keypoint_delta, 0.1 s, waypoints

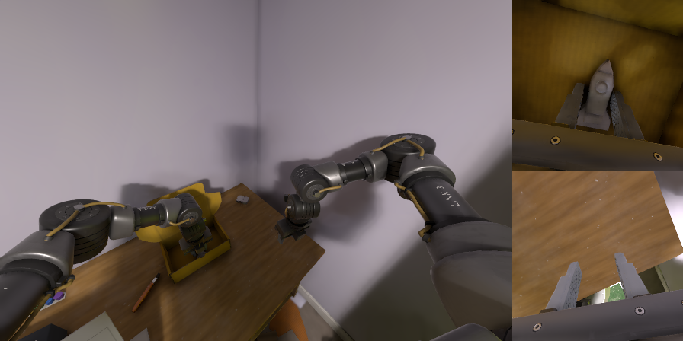R 116 566 374, -9 98 17, 90 1 43, 45. L -237 689 395, -11 98 15, 81 0 58, 35. Base. Camera 1549, 0 58 82, 100 0 0

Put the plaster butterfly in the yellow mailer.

R501500500499500500499501500 L500470500505500504495500496 B501500500
